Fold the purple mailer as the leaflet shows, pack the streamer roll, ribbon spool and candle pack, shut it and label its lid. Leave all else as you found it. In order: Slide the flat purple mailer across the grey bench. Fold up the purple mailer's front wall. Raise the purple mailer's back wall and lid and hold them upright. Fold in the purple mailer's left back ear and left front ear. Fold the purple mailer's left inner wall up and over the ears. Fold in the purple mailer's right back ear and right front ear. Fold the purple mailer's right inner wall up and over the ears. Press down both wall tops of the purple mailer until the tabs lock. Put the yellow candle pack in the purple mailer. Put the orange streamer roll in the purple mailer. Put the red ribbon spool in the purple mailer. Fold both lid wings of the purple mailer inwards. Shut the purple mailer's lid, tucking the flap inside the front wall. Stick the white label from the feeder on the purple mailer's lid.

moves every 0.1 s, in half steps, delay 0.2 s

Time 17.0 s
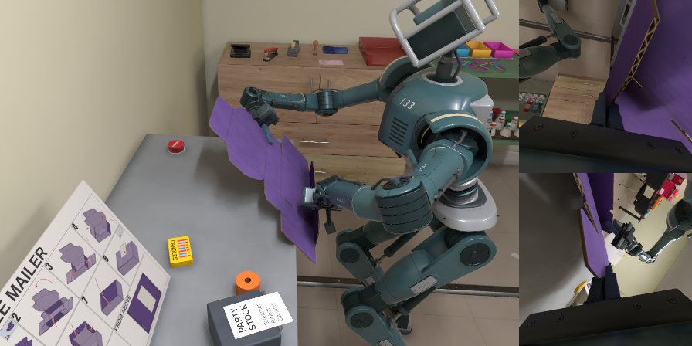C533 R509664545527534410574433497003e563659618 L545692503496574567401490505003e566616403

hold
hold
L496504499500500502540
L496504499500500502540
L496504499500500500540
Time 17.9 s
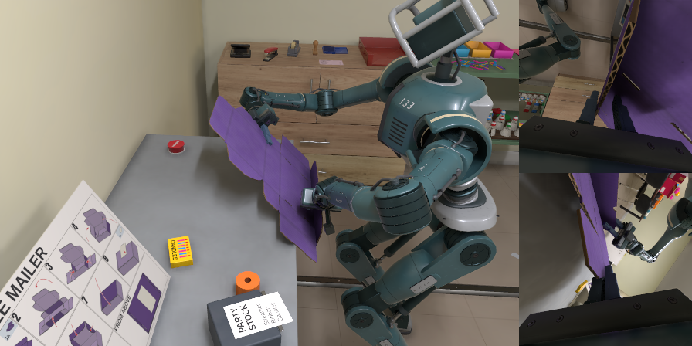C533 R508664545526534410574433496003e563659618 L544693503496574567401490505031e566616403

hold
hold
hold
R496506499501496506500 L488474503501498504540e511500493
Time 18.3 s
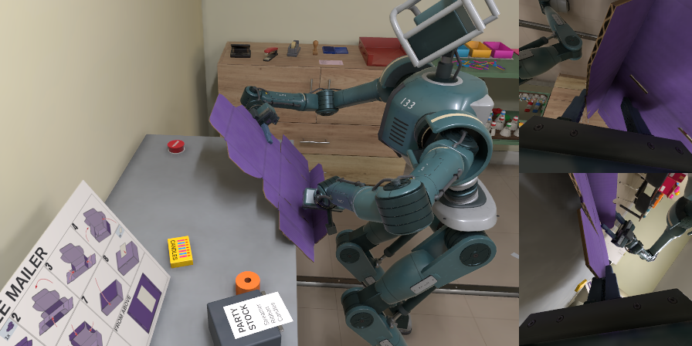C533 R508663545526533409574433496003e564659618 L545693503497574567401491506058e566616403

R489506498501498514500 L488430503501498504540e532504478
R489504496503498520500 L483400496500498502540e541500474
R487498497501498522500 L489396486500500500537e542488476
R484502500502498524500 L474420467e542490478
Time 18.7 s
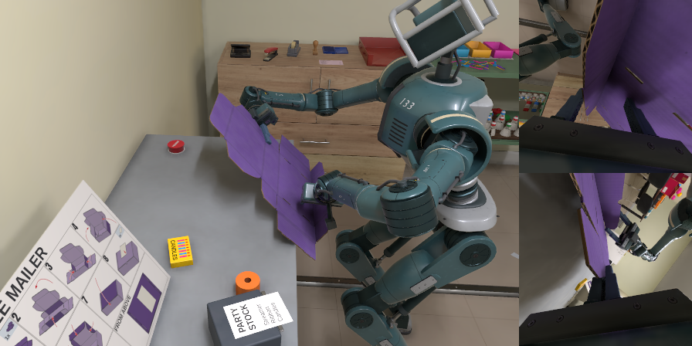C533 R507664545525535410577436496003e563659618 L544686503495574567401490505073e569617400

R482506500500500525500 L453458439e544504477
R482508500500502527500 L439482422
R484512500500502527500 L435494417
R484516500500502525500 L435498415
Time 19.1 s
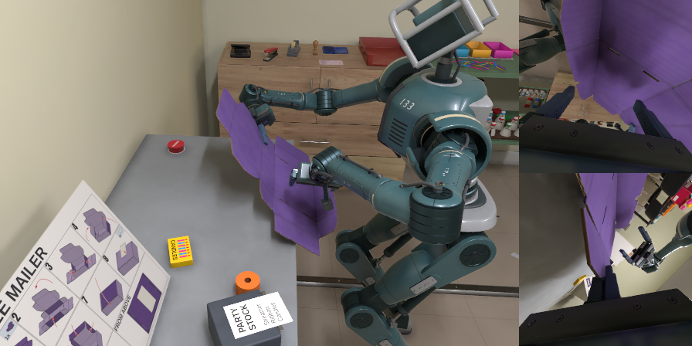C533 R504664545521539410585448497003e562659618 L538669496495574567401489505109e579616395

R484518500500502525500 L433498415
R484520500500502525500 L431502417501500498500
R484524500502500524500 L431510424503500497500
R485526499502500524500 L432530448508500492500e461500517
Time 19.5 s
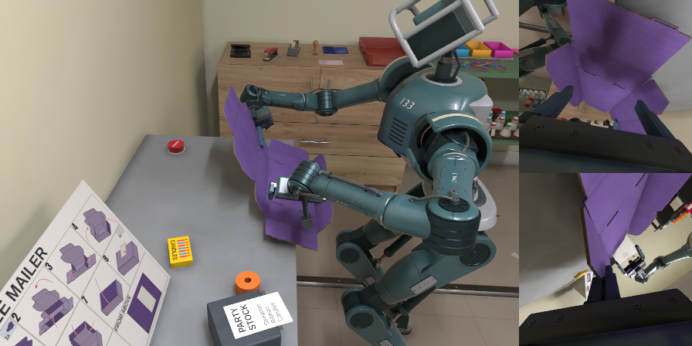C533 R501667545513542410593463496003e563660618 L523668477495574567401490505110e584619393

R485528499499500523500 L440558487517500486500
R488522501500500516500 L454562533517500486500
R494512499500500510500 L478542573510500491500
R500504500 L494516573503500497500
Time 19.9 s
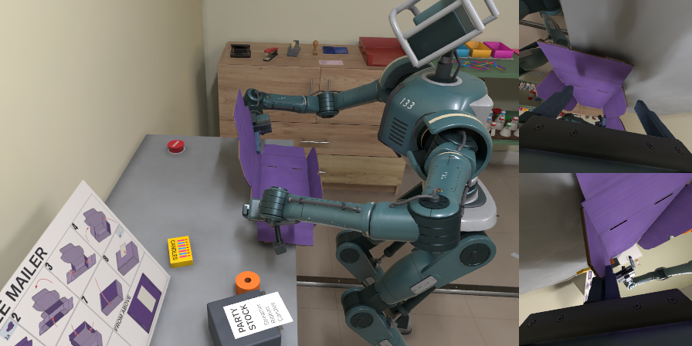C533 R498672545506545411598479496003e565662618 L509674466501568573400496505110e576620396

L499504539
hold
hold
L530500503500498500500e522492487
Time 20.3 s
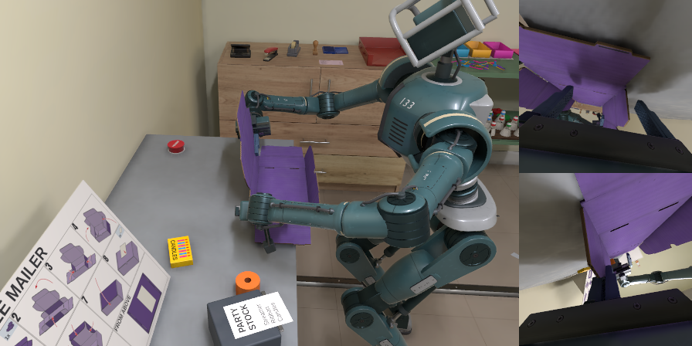C533 R498673545504545411598482496003e565662618 L506680479504564576400500505110e567623402

L556498510e539490474
L555498524500498500500e530496481
L543500541500498500500e513494493
R498504500500502500500 L528500557
